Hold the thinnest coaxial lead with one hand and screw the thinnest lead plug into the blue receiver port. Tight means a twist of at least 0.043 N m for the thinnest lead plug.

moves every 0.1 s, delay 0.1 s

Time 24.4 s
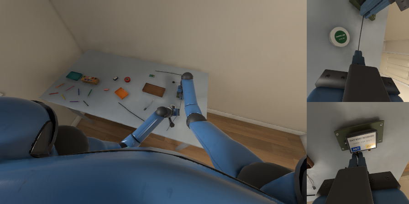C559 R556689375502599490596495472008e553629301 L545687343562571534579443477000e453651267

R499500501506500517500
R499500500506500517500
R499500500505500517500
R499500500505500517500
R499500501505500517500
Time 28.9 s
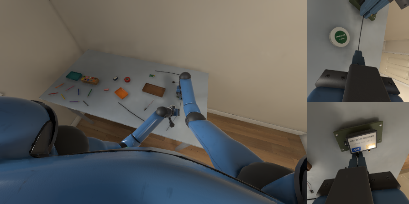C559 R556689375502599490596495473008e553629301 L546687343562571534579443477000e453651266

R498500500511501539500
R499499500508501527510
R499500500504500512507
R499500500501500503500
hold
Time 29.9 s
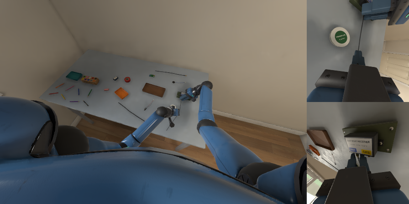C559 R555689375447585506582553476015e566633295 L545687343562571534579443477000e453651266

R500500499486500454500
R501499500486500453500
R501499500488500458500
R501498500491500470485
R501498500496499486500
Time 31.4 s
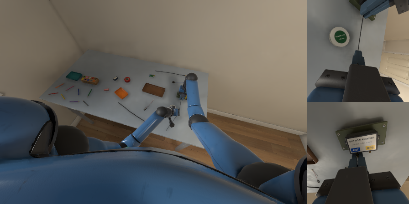C559 R555689376483598496595515473008e557631299 L545687343562571534579443477000e452651267

R499499500508501528510
R499500500503501513507
hold
R499500500500500499500
hold
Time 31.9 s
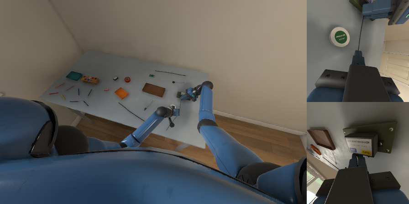C559 R555689375443582507579557477015e567633295 L546687343562571534579443477000e453651266

hold
R500500500498500493500
R501500499494500478500
R501501499489500464500
R500501499486500454500
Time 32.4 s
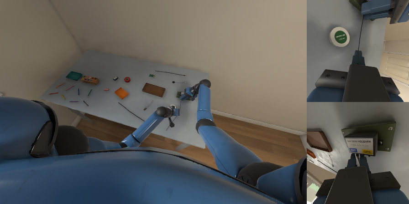C559 R555689375457590504587543475015e563633295 L545687343562571534579443477000e452651266

R500499500486500453500
R501498500487500458500
R502498500491500470485
R501498500496500486500
hold
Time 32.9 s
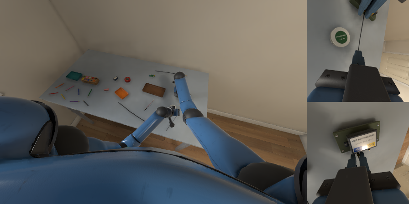C559 R556689375530594482590466474015e546624307 L546687342562571534579443477000e453651266

hold
hold
L500500500
R499500499502500507500
R499501500507500521500
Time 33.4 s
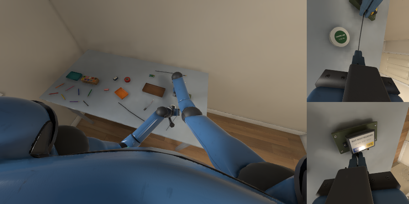C559 R556689375531593482590465474008e546624306 L546687343562571534579443477000e453651266

R499501500511500536500
R498501500513500546500
R498501500514500546500
R498500500512500539500
R499500500508500527510
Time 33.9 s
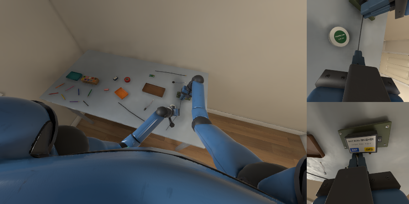C559 R555689376459591503588540475008e564633295 L545687343562571534579443477000e452651267

R499500500504500513507
hold
hold
hold
hold
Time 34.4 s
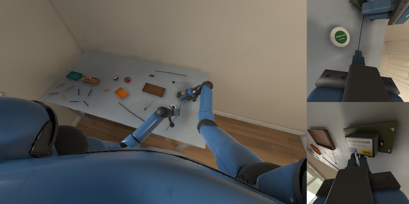C559 R555689375443582507579557478015e567633294 L546687343562571534579443477000e453651266

hold
hold
hold
hold
hold
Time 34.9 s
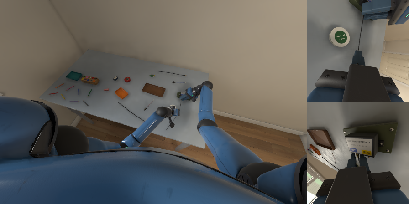C559 R555689375444582507579556478015e567633294 L546687343562571534579443477000e453651266

hold
hold
hold
hold
hold
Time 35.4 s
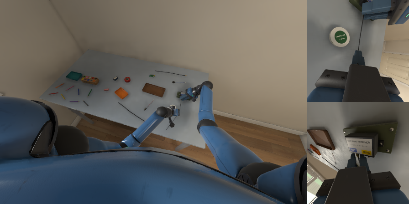C559 R555689375444582507579556478015e567633294 L546687343562571534579443477000e453651266

R500500500499500498500
R500500499495500485500
R500500499491500469500
R500501499487500457500
R501500500485500451500
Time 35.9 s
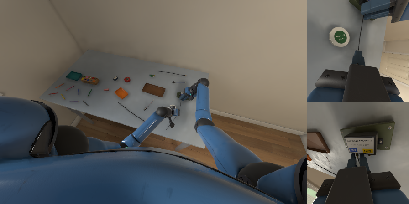C559 R555690375464593501590535474015e561633296 L545687343562571534579443477000e452651266

R501498500487500455500
R501497500490500464485
R501498500494500480500
R501499500498500493500
hold
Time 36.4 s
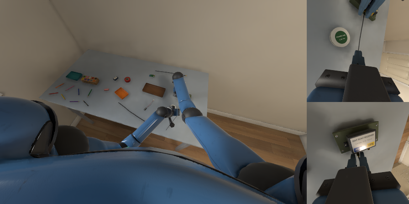C559 R556689375532593481590464474013e546623307 L546687342562571534579443477000e453651266

hold
hold
R500500499501500503500
R499501500505500516500
R499501500509500531500
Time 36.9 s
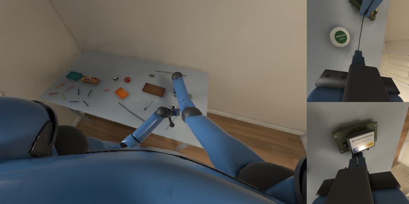C559 R556689375528594483591468474008e548626305 L546687342562571534579443477000e453651266

R498501500512500542500
R498501500514500547500
R498500500513500543500
R499500500510500534510
R499500500505501518507
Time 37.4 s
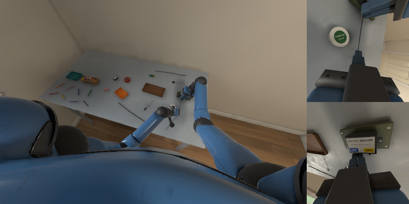C559 R555689376458591503588542475008e563633296 L545687343562571534579443477000e452651267

R499500500502501505500
hold
hold
hold
R500500500499500497500
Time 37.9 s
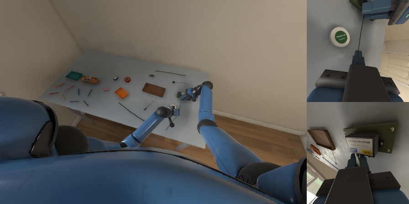C559 R555689375443582508579557477015e567633294 L546687343562571534579443477000e453651266

R500500499495500484500
R501501499490500470500
R501501499487500458500
R501499500485500451500
R500498500487500455500
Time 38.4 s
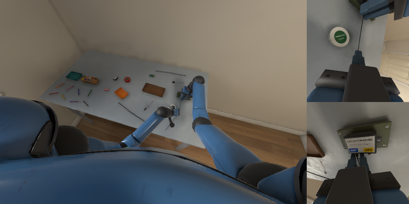C559 R556690375481598496595517473015e558632298 L546687343562571534579443477000e453651267

R501498500490500465485
R501499500494500480500
R501498500498499493500
hold
R500500499500500500500
